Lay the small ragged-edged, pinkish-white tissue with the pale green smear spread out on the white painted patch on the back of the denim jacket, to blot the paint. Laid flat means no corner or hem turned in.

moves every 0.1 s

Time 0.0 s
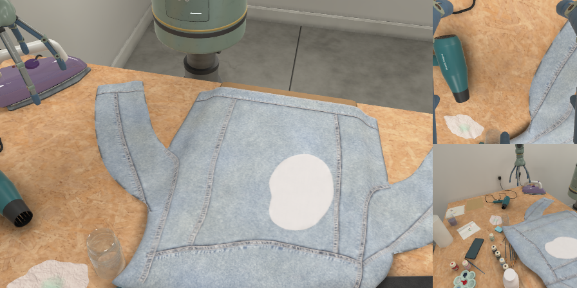C547 R388648439500600500597500478182t500400692i595469692m559581692r441581692l405469692e417541473

Rt500502500i498501500m499498500r501498500l502501500
Rt500499499i495502501m497496501r503496501l505502501
Rt500520506i481506505m488484505r512484505l519506505
Rt500521507i481506505m488484505r512484505l519506505
Rt500521506i481506504m488484504r512484504l519506504
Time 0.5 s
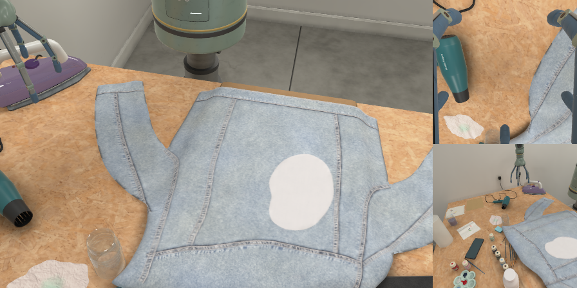C547 R388648440500600500597500478154t500416697i579474696m549567696r451567696l421474696e417541473

Rt500524504i481506503m488484503r512484503l519506503
Rt500526502i481506502m490486502r510486502l519506502
Rt500528500i481506501m491488500r509488500l519506501
Rt500529497i481506500m495493499r505493499l519506500
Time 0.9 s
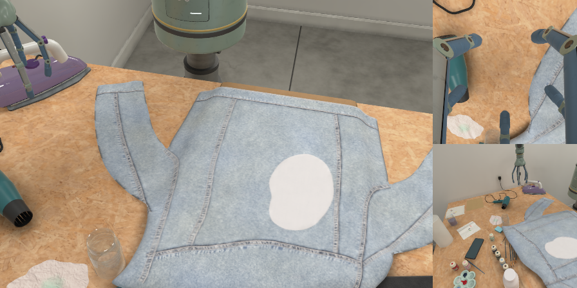C547 R388648440500600500597500478105t500447700i556482699m536550698r464550698l444482699e417541473

Rt500529496i481506500m496494499r504494499l519506500
Rt500528493i481506498m496494498r504494498l519506498
Rt500527491i482506497m496494498r504494498l518506497
Rt500526489i482506496m496495498r504495498l518506496
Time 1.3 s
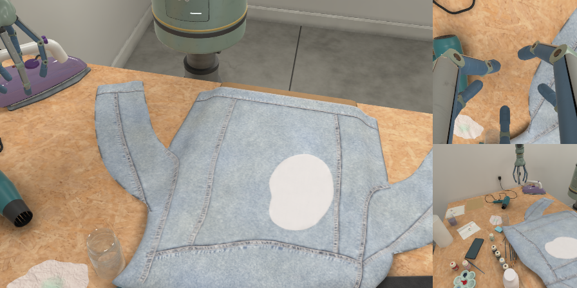C547 R388648440500600500597500478066t500485692i532489697m530542696r470542696l468489697e417541473

Rt500525488i484505496m496494498r504494498l516505496
R500501499500501500500t500524486i488504496m496494498r504495498l512504496
R502502493498504499500t500523484m496495497r504495497
R505505486497507498500t500521483m497495498r503495498
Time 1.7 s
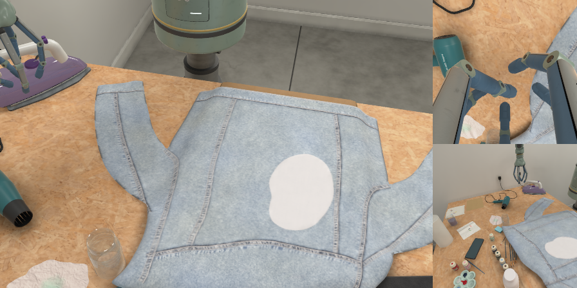C547 R388648438500600499597499475057t500518675i516495692m525535693r475535693l484495692e417542473

R507507478495511497500t500518484m498497498r502497498
R509510473494515496500t500515487
R509510470493516495500t500511485
R509510468492517495500t500501498
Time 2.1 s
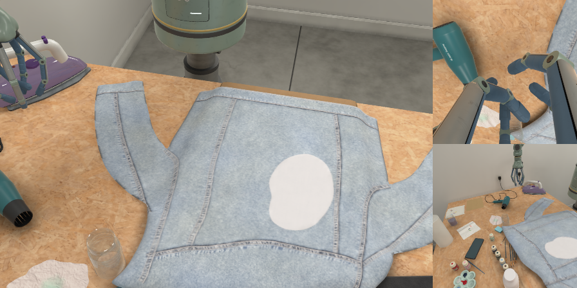C547 R392652427505599491590491458066t500539655i515495692m523532691r477532691l485495692e417548470

R511511468492517495500t500496501
R511511468492517496500t500495502
R510510468492517496500t500498500
R510510467492518496500t500500498
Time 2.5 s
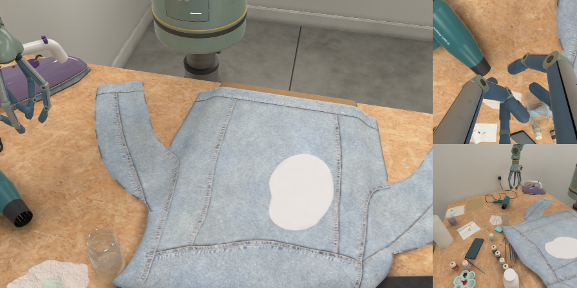C547 R397656413508597479576480438064t500536655i515495692m523532691r477532691l485495692e418554466

R511511467492518495500t500500498
R512512468492517495500
R511512469492517495500t500500498
R511511468492517496500t500501498
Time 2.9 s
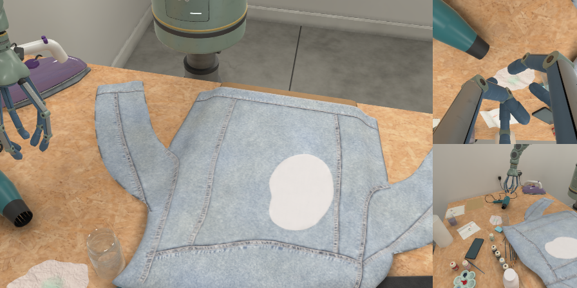C547 R401661399509594467557468424064t500536653i515495692m523532691r477532691l485495692e421562462

R511511468492518496500t500501498
R512511468492518496500t500501498
R511511468492517496500t500500498
R512511468492517495500t500500498
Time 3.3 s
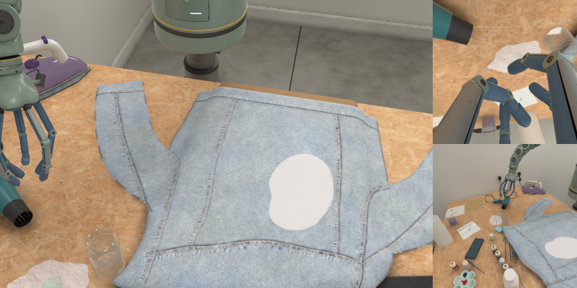C547 R406665385505590456534457416065t500537650i515495692m523532691r477532691l485495692e427569458

R512510467491517496500t500500498
R513511467492517496500t500500498
R512512467492518496500t500500498
R512512469492517496500t500500498
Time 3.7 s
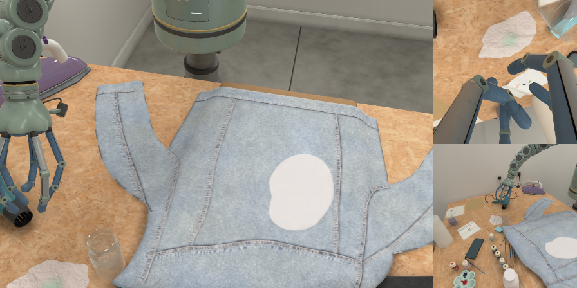C547 R411670371499584446509447416065t500537647i515495692m523532691r477532691l485495692e434578453

R511509472492515496500t500501498
R509508475494513497500t500501498
R507507481496510498500t500501498
R506504486496507499500t500500498
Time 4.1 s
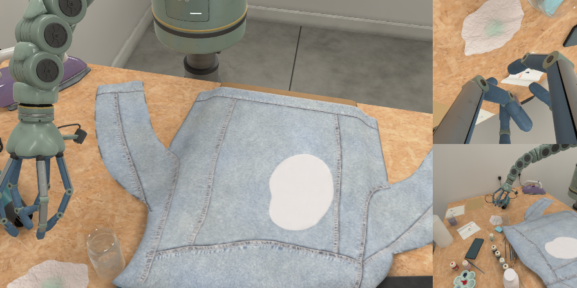C547 R414673360492580441490440420065t500538645i515495692m523532691r477532691l485495692e442588450

Rt500500498
R500500497t500500498
Rt500500498
R500500500t500500498
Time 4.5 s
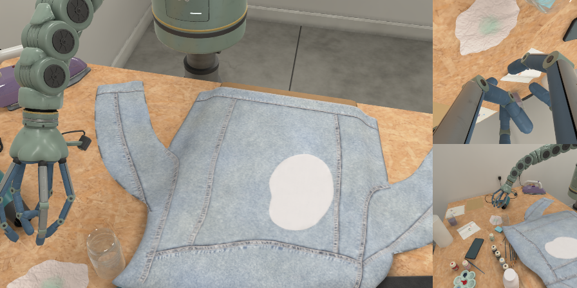C547 R415673358491579439488439422065t500538642i515495692m523532691r477532691l485495692e443590449

Rt500500498
R500502500t500500498
R500508500t500500498e501508500
R500515500t500500498e501515500
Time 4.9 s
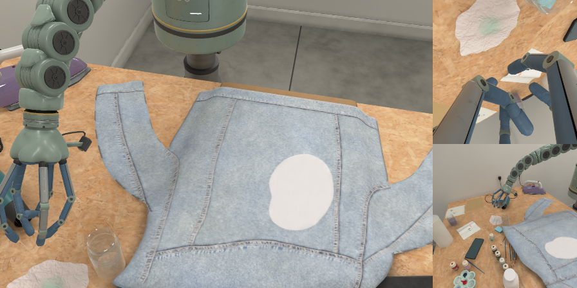C547 R415675358491579439488438422065t500538640i515495692m523532691r477532691l485495692e443591449

R500522500t500500498e500521500
R500526500t500500498e500526500
R500531500t500500498e500532501
R500527500t500500498e500528500
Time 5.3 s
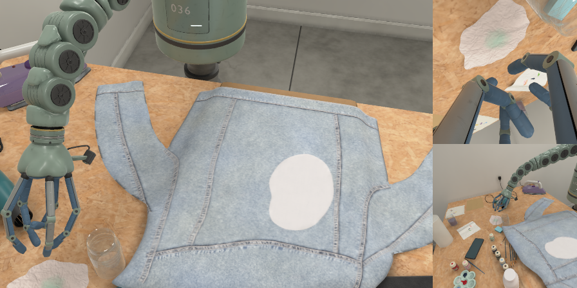C547 R415686358491579439488439422065t500538637i515495692m523532691r477532691l485495692e443603449

R500524500t500500498e500524500
R500522500t500500498e500522500
R500522500e500522500
R500520500t500500498e500520500
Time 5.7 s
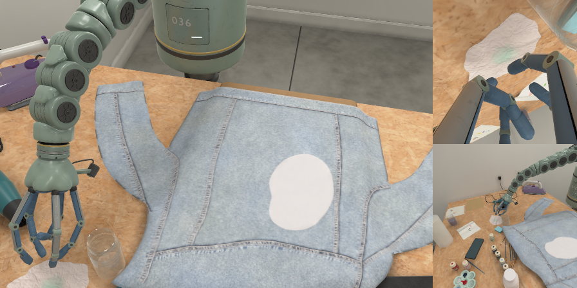C547 R415695358491579439488438422065t500538635i515495692m523532691r477532691l485495692e443612449

R500519500t500499498e500519500
R500518500e500518500
R500515500t500499498e500513500
R500508500e501506500
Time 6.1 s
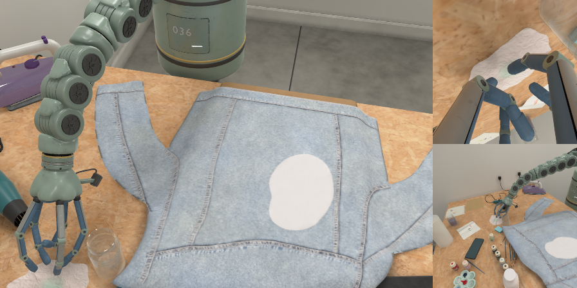C547 R415703358491579439488438422064t500537633i515495692m523532691r477532691l485495692e443619449

R500502500t500500498e499501499
Rt500500498e501499500
hold
Rt500499498
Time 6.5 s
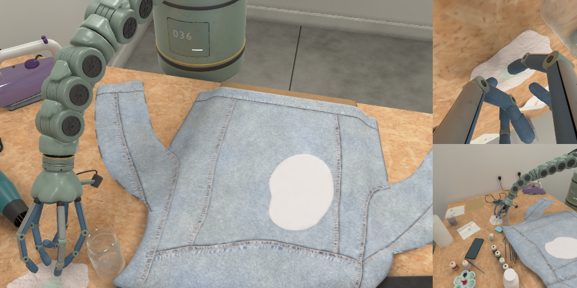C547 R415703358491579439488438422064t500536630i515495692m523532691r477532691l485495692e444620449

hold
R500501500
R499503499t500499499
R498505499t500499499e496505501
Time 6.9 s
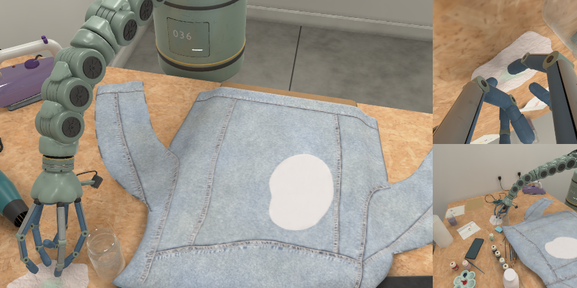C547 R415704358491579439488439422063t500535628i515495692m523532691r477532691l485495692e443621449

R498505498t500499499e495505501
R499505498t500499499e496507501
R500506499t500499499e497507501
R500507500t500499499e497505502
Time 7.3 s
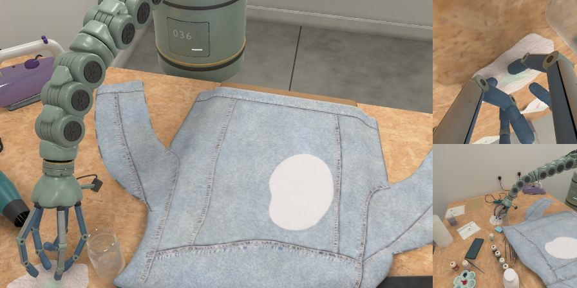C547 R414706357490579439488438422063t500534627i515495692m523532691r477532691l485495692e442623449

R499507501t500500497e496505502
R500506500t500503496
R500506500
R500500500
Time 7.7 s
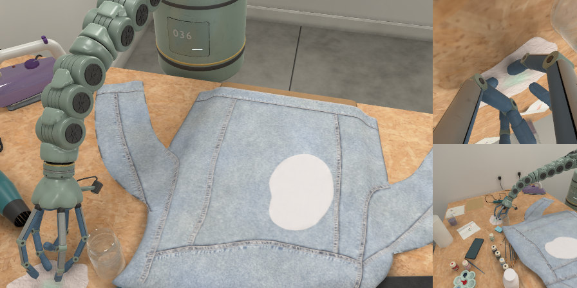C547 R414707357490578439488438422064t500537623i514495691m523532691r477532691l486495691e441625450

Rt500501500
Rl499500501
hold
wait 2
R500501500l499500500
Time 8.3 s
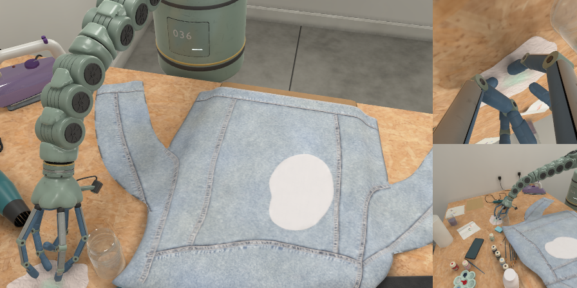C547 R414707357491579439488438422065t500537623i515495691m523532691r477532691l485495692e441625450

R500503500
R500504501
R500505501l498499500
hold
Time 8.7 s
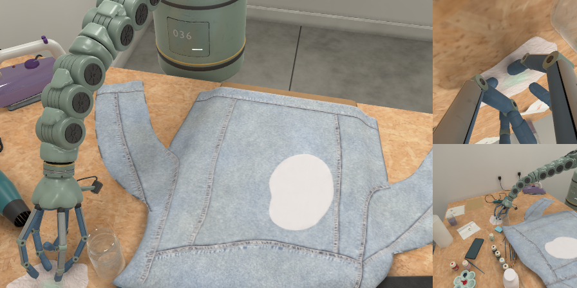C547 R414707357490578439488438422065t500537623i514495691m523532691r477532691l485495691e441625450

Ri501500501
R500504501i502499502l498499502
Ri503499502
Ri487504496l512504497
hold
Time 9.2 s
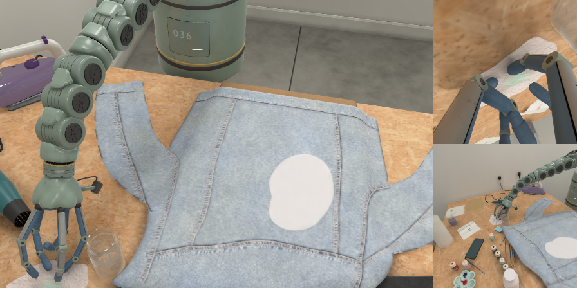C547 R414707357491579439488438422065t500537623i513496691m523532691r477532691l487496691e441625450

Ri489504497l509503498
Ri495502499l505502499
Rl506502498
Rl506502498
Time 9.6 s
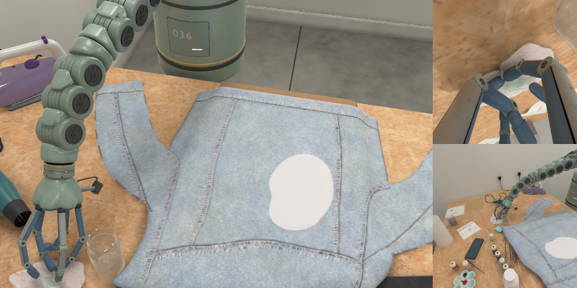C547 R414708358490579439488438422065t500537623i505498689m523532691r477532691l494498689e441626450

hold
Rl507502498
Ri494502497l508503497
Ri493502497
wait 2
R501494500
R501485500
R499474499l509503497
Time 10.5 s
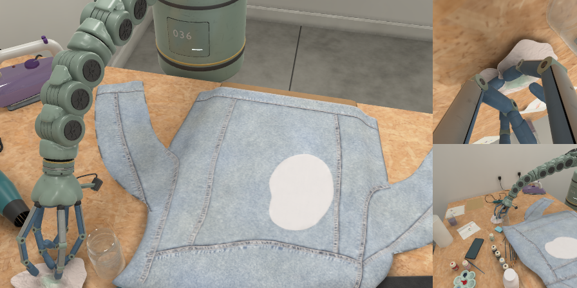C547 R414704358491579439488438422065t500537623i505498689m523532691r477532691l494498690e441621449

R499469499
R500478500
Rl508503497
Rt500501501
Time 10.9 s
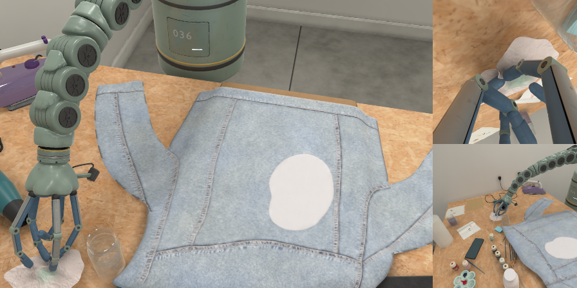C547 R414697358491579439488438422065t500537623i506498690m523532691r477532691l495498690e440612449

hold
hold
hold
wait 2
R500488501
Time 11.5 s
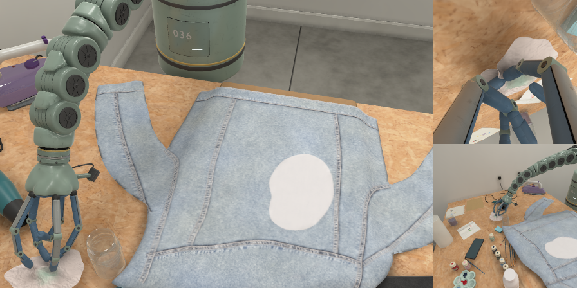C547 R414697358491579439488438422065t500538624i506498690m523532691r477532691l495498690e441612449

R500476503
R500463505
R501455506
R506450508
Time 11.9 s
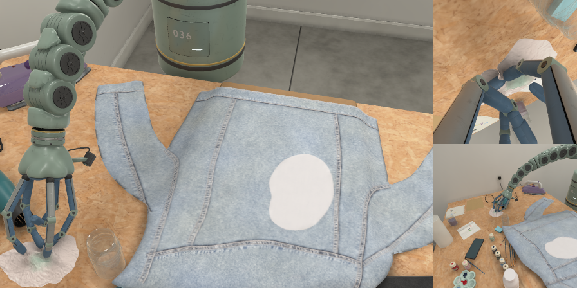C547 R414683359490578439488438422066t500538624i506498690m523532691r477532691l495498690e440597450

R512448509501498500500
R525458513501495500500
R537469517501492499500
R546480518501489499500
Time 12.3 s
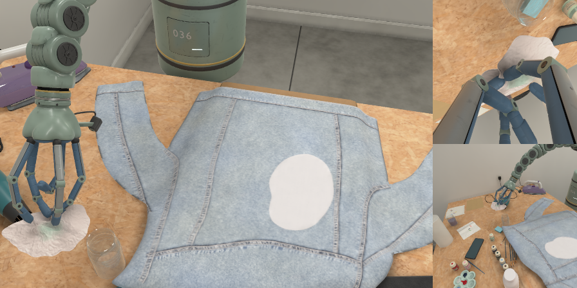C547 R424665365494578438493438422066t500538624i506498690m523532691r477532691l495498690e444576456

R550488518501487500500
R552495518501485500500
R551499519501484499500
R550499518500484499500
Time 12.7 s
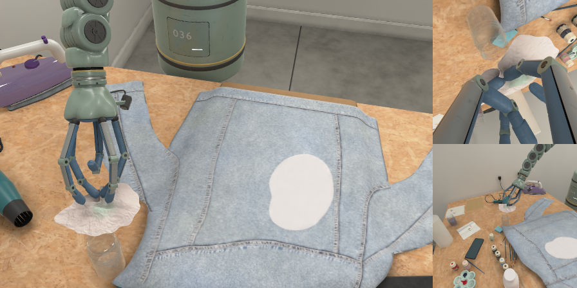C547 R445662373506578438509438422066t500538624i506498690m523532691r477532691l495498690e450567461

R551501519501484500500t500500501
R552501519501484500500
R551500518501484500500
R550502518501484499500
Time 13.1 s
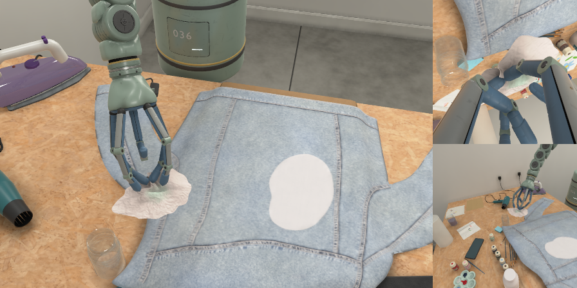C547 R468662381520578441526438426066t500538625i506498690m523532691r477532691l495498690e455564465

R551506519501485499500
R551508518500488500500
R551509517500490500500
R551512517501490500500
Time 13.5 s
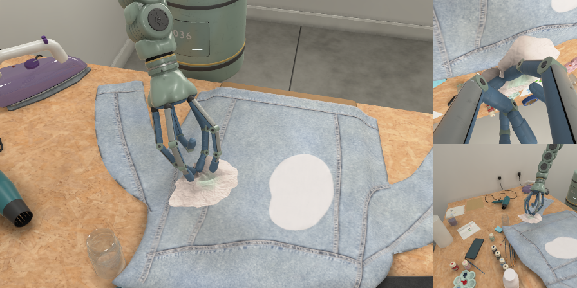C547 R490665389530579446539438432066t500538625i506498690m523532691r477532691l495498690e461564467

R550514517501490499500
R550513517500491499500
R550513517500491500500
R550513517500491500500
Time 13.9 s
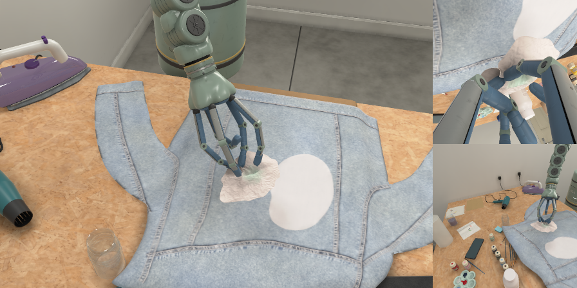C547 R511670397537579451548438437066t500538625i506498690m523532691r477532691l495498690e469568467

R551514517500491500500
R551513517500490500500
R550514517500490500500
R542522515500492499500t500500501
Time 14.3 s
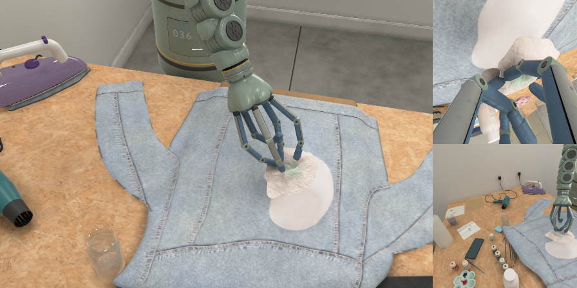C547 R533676404543579457556439445066t500538625i506498690m523532691r477532691l495498690e480573466

R532530513500494499500
R516534509
R504533505t500501500
R498526503t500501500
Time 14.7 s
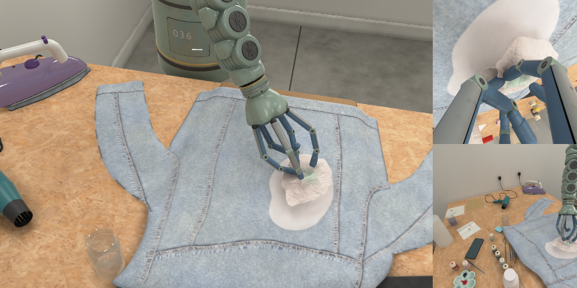C547 R541689408546579459559438448066t500539626i506498690m523532691r477532691l495498690e486586467

R498517502
R499507500t500500501
hold
R500500501t500500501
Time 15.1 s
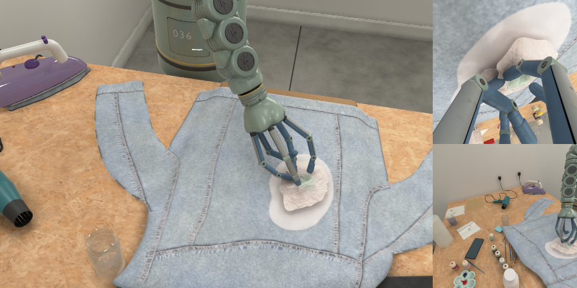C547 R541694409546579459559438448066t500539627i506498690m523532691r477532691l495498690e487590467

hold
hold
Rt500500501
hold
R500501500
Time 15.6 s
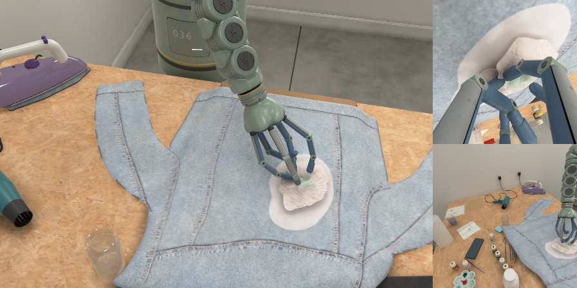C547 R541694409546579459559438448066t500539628i506498690m523532691r477532691l495498690e487590468

R500503500t500501501
R500505500
R500506500
R500506500t500500501
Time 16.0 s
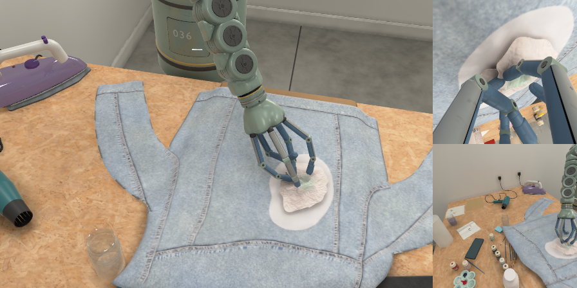C547 R541696409546579459559438448067t500540629i506498690m523532691r477532691l495498690e487591467

R500506500t500500501
R500506500
R500505500t500500501
R501505500
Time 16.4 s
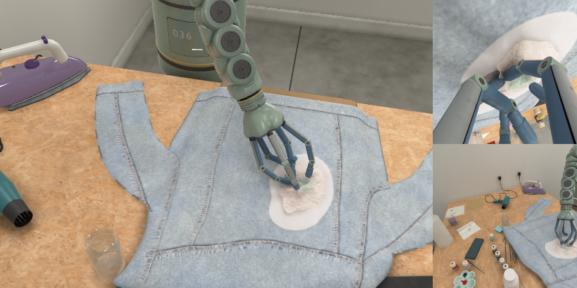C547 R541698409546579459559438448067t500540630i506498690m523532691r477532691l495498690e488593467

R501505500t500501501
R500500500t500501501
Rt500501501
Rt500500502
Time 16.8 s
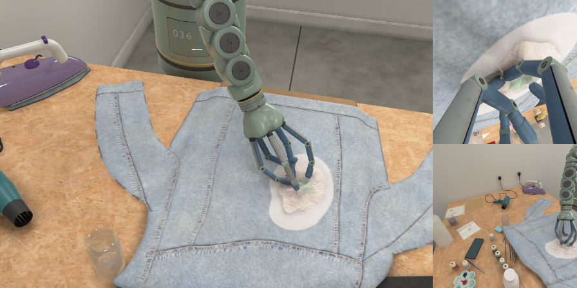C547 R541698409546579459559438448068t500541632i506498690m523532691r477532691l495498690e489593467

Rt500500502
Rt500500502
Rt500501502
hold
R500500500t500501502
R500498500t500500502
Rt500500503
Rt500500503
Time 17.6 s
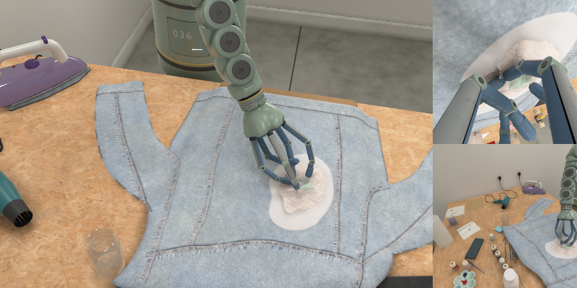C547 R541698409546579459559438448068t500542637i506498690m523532691r477532691l495498690e488593466

R500499500t500500503
Rt500500503
Rt500500503
Rt500500504
Rt500500504i510497501l491497501
Rt500500504l491497500
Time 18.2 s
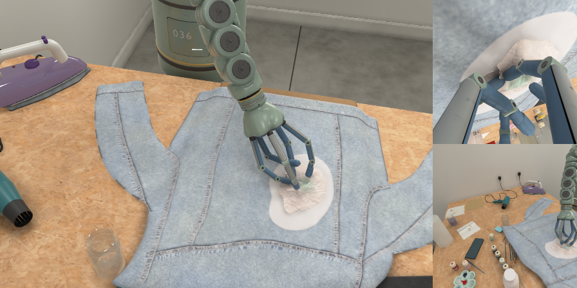C547 R541698409546579459559438448068t500542644i507498689m523532691r477532691l494498690e488593466

Rt500500502i510497501
Rt500500497i511496501l489497501
Rt500500497i509497501l489497501
Rt500499498
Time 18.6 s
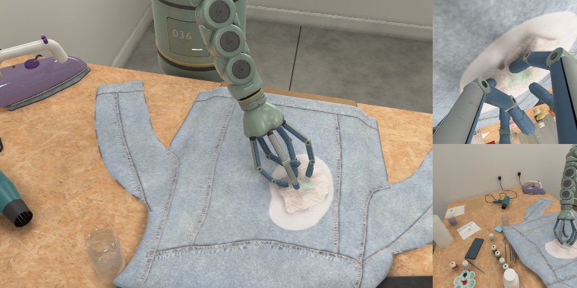C547 R541698409546579459559438448068t500542643i519494690m523532691r477532691l482494690e488592466

Rt500497501
Rt500496501
R500501500l497499501
Rt500498499
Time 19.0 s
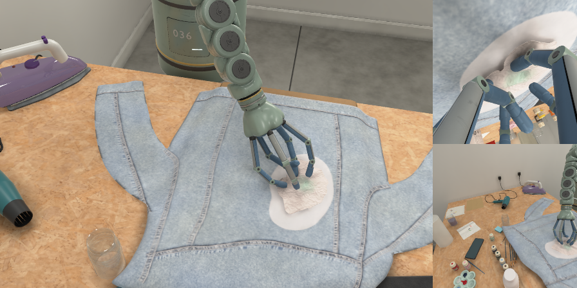C547 R541698409546579459559438448066t500538644i520493690m523532691r477532691l479493690e488592466

hold
Rt500500498
Rt500500498
Rt500500497
R500495500
R500486500t500500497
R500475501
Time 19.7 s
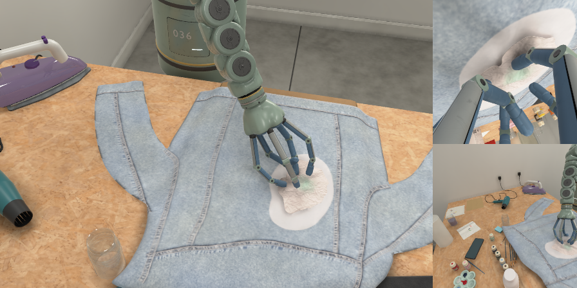C547 R541695409546579459559438448065t500538639i523493691m523532691r477532691l477492691e487590466

R497467502t500500497
R491464508
R482465515t500500497
R477469522
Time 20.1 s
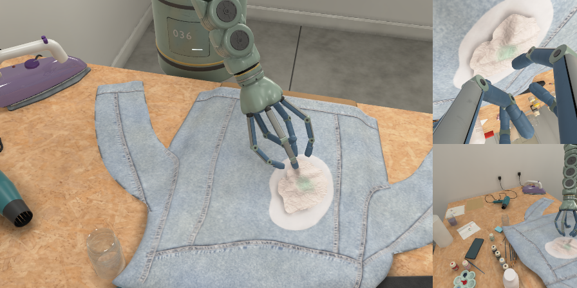C547 R537681412546579458559438448065t500538636i523492691m523532691r477532691l477492691e479577468

R475470522t500500497
R476473520t500500497
R480476519
R484482515t500500497
